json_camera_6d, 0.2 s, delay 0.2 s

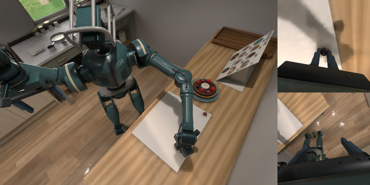R -346 40 475, 11 59 80, -91 38 -16, 110. L 242 323 729, 11 59 80, 32 74 -59, 22. Base. Camera 833, -11 -60 -80
{"right": {"position": [-0.346, 0.040, 0.475], "rotation": [0.399, 0.707, -0.583, -0.910, 0.382, -0.159], "gripper": 0.110}, "left": {"position": [0.242, 0.323, 0.729], "rotation": [0.939, -0.327, 0.107, 0.324, 0.737, -0.592], "gripper": 0.022}, "base": [0.000, 0.000, 0.000]}

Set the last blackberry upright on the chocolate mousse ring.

{"right": {"position": [-0.346, 0.040, 0.475], "rotation": [0.399, 0.707, -0.584, -0.910, 0.382, -0.159], "gripper": 0.110}, "left": {"position": [0.262, 0.256, 0.700], "rotation": [0.936, -0.334, 0.113, 0.333, 0.732, -0.595], "gripper": 0.019}, "base": [0.000, 0.000, 0.000]}
